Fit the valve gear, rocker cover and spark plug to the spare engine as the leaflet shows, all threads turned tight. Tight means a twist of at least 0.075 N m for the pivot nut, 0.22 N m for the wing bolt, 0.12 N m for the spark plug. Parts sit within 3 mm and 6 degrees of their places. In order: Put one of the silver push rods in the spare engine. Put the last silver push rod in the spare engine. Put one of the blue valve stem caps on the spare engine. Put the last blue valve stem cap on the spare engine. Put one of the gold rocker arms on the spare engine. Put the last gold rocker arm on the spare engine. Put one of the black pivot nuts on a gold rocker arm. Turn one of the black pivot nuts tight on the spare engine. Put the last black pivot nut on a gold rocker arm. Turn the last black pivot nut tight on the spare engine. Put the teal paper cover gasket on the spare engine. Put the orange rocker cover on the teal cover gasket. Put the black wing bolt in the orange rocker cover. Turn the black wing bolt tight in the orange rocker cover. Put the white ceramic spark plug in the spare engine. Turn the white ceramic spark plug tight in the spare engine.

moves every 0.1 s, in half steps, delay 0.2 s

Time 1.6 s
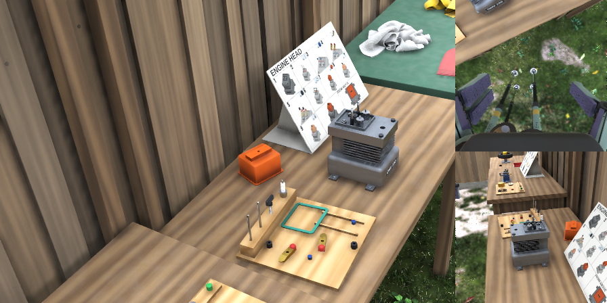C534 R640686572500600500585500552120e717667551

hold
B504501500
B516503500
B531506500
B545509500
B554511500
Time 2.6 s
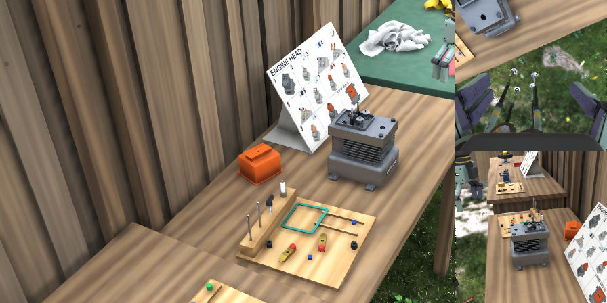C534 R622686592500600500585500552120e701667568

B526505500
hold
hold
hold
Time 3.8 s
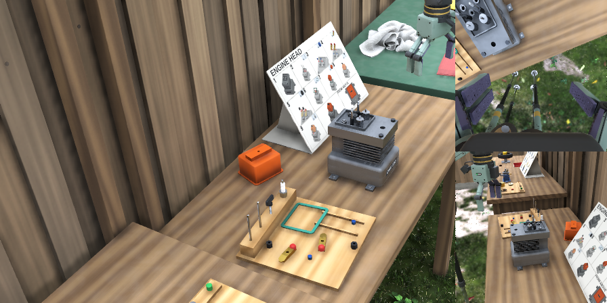C534 R610687602500600500586500552119e689667582

R404528454500496500460e442466527
R394530448500494500460e428462530
R389532449499494502460e412484550
R391532449499496502460e398512570
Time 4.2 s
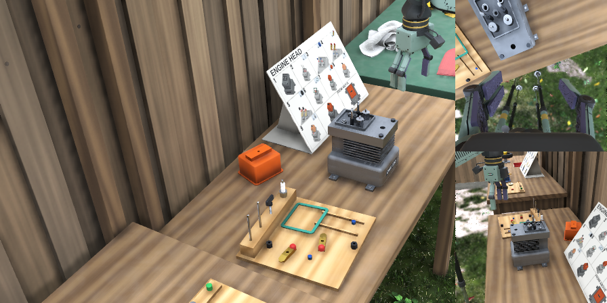C534 R594692594501600500584499554087e680662586

R387532448499494502460e385520571
R387532448499494502460e375524563
R386532445499494502467e376514544
R391532449501496503500e376514532
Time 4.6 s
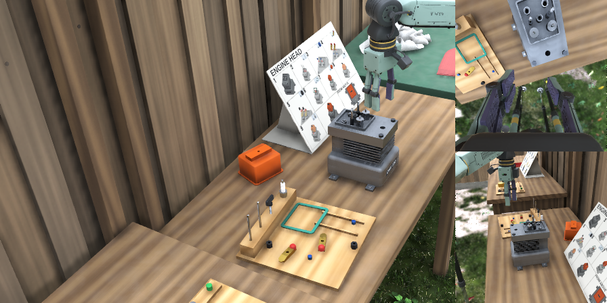C534 R571698584501600500582499558051e659661598

R390532447501494503500e371518523
R387534448499494502500
R385534447499494502500e373514500
R387532448e370530497
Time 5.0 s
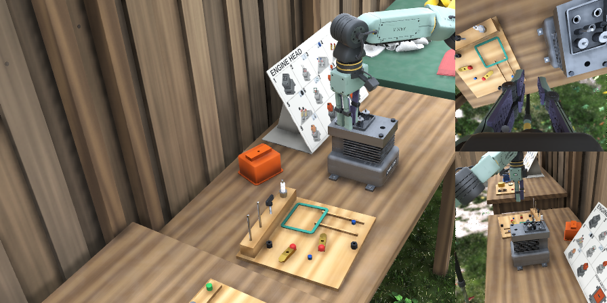C534 R548705573501600500579499561022e633664606

R388534446499494502500
R387536448499494502500
R387534448501494503500
R389532449501494503500
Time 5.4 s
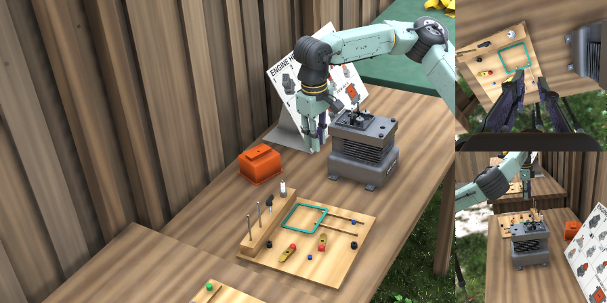C534 R525712562501600500577499564022e606669605

R387534448499494502500
R390536451499496502500
R396534453500496504500
R409532458500496504500
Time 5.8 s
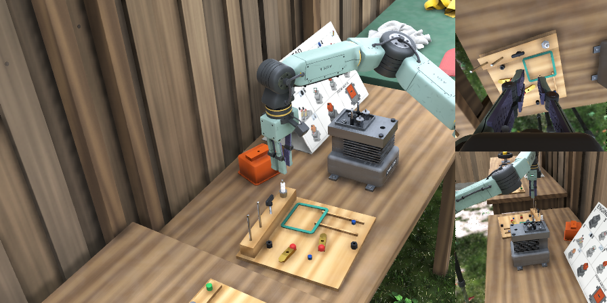C534 R502719551501600500574499567022e583672595

R432524470501496503500
R459518484
R481508495
hold
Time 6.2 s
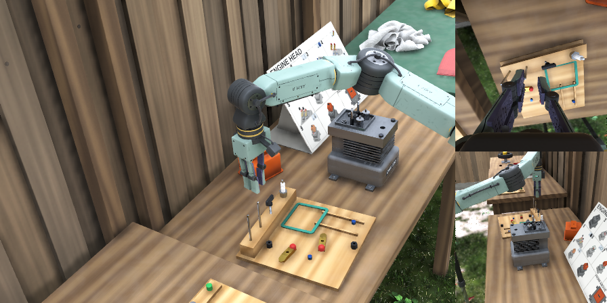C534 R486725544501600500572499569022e567676584

hold
R500500500
R500502500
R502514494
R504526489
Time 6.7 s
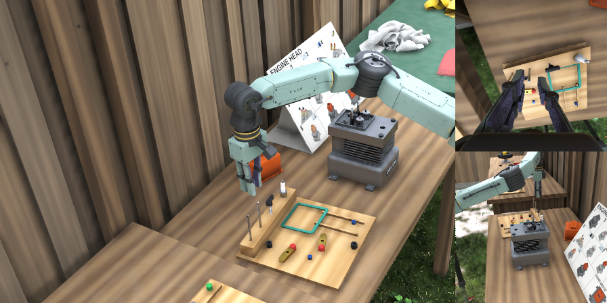C534 R484725543500600501572500569022e565677582

R505538487
R504542489
R502542494498500499500
R501536498
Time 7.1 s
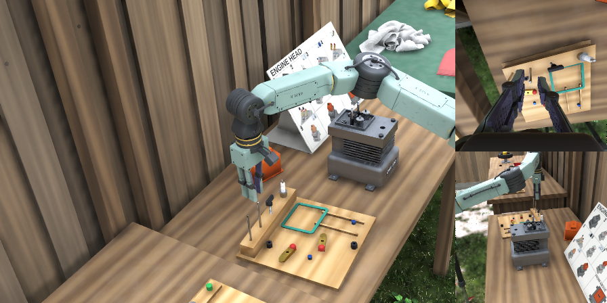C534 R485730541500600501572500569022e565679583

R500530500
R500524500
R500516500
hold
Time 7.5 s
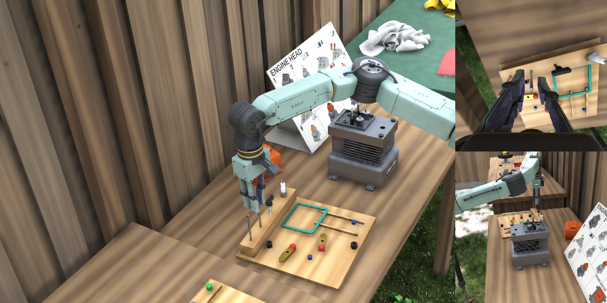C534 R485738541500600500572500569022e564683584

hold
hold
R500500500500500500478
hold
hold
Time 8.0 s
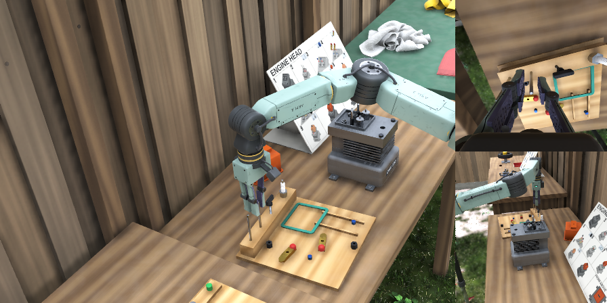C534 R485740541500600500572500569022e564684584

hold
hold
hold
hold
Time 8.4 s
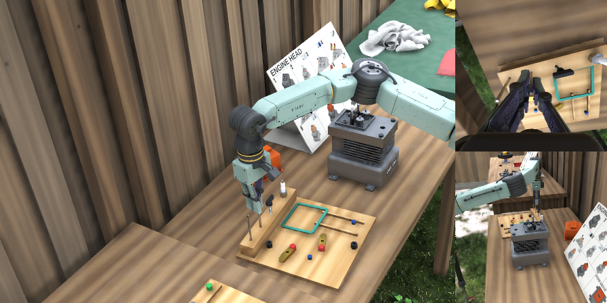C534 R485740541500600500572500569005e564684584

hold
R500492500
R500478500
R500454500
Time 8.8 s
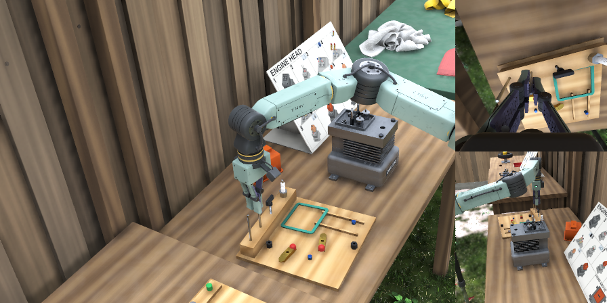C534 R485740541500600500572500569005e564684584

R502426501
R511406511
R526398527500498500500
R544406547500496500500
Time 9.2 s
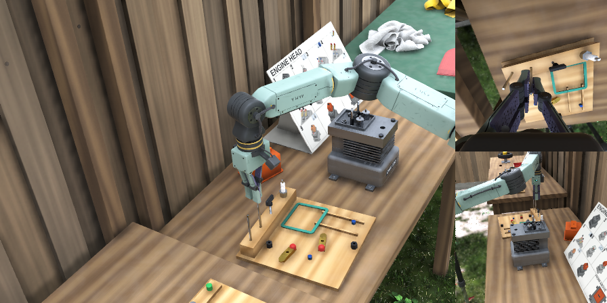C534 R486728541500600500572500569005e565680583

R557418563500494500500
R569430576
R576444581501494498500
R579456584501494498500
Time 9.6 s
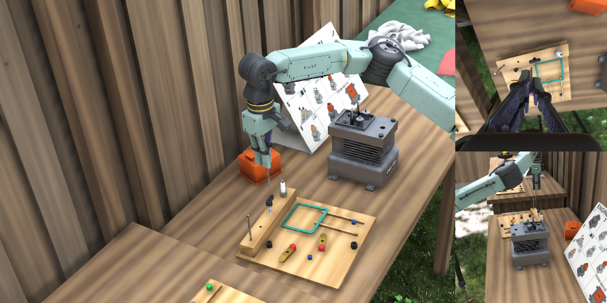C534 R495709551499600500570501571005e574671587

R580464587501494498500
R583470590501494498500
R585474591501494498500e593496538
R585478591499494497500e592500533
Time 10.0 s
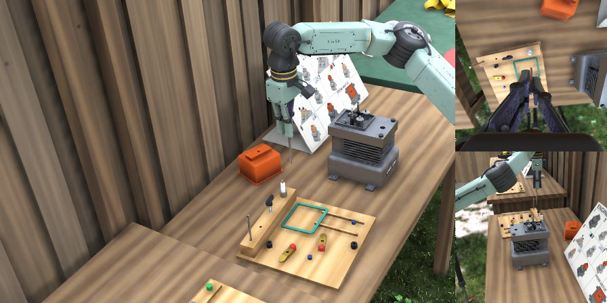C534 R512700569499600500567500574005e591667598

R586482593499494497500
R586488593501494498500
R585492591501494498500
R586494593500494500500
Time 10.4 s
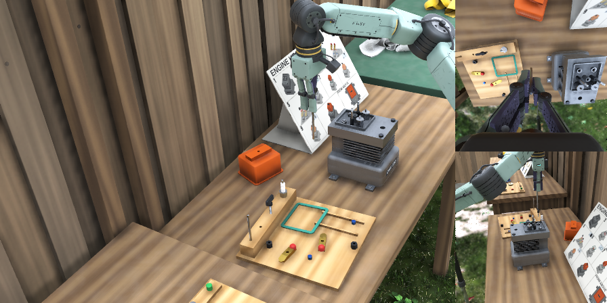C534 R530696588500600500564501577005e610667605

R584496593500494500500e587506508
R583500590501494498500e589492498
R576504581501494498500e577496495
R559508564501494498500
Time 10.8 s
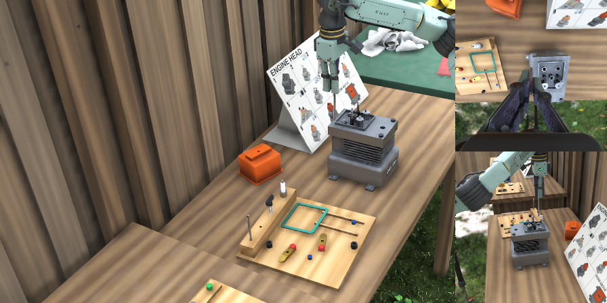C534 R547695607499600500561501580005e628670609

R541512544
R523510524
hold
hold
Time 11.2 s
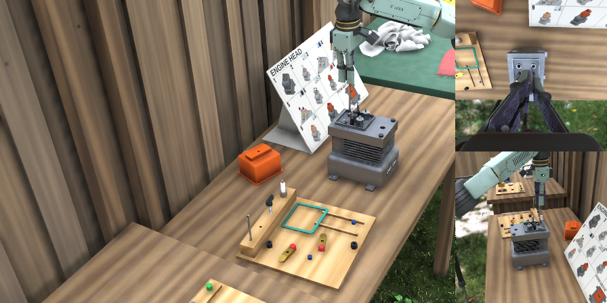C534 R559696619500600500558500582005e640671608

R498500499
hold
R500504500
R497512501
R497518501
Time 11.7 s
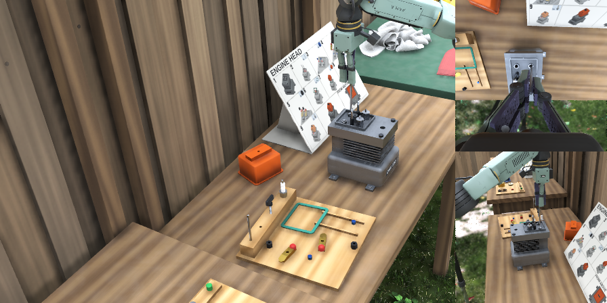C534 R559697619500600500558500582005e641672609

R497516501
R500518500
R500528500
R500544500
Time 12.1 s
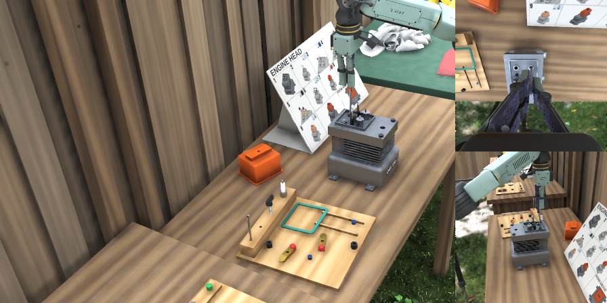C534 R559700619500600500558500581005e641673609

R500552500e516518504
R500556500e520504497
R500556500e519500496
R500552500e515510501
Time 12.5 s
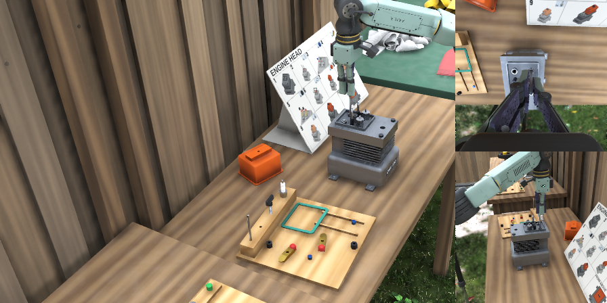C534 R559708619500600500558500582005e643677610

R500548500e511518504
R500536500
R500520500
R500508500
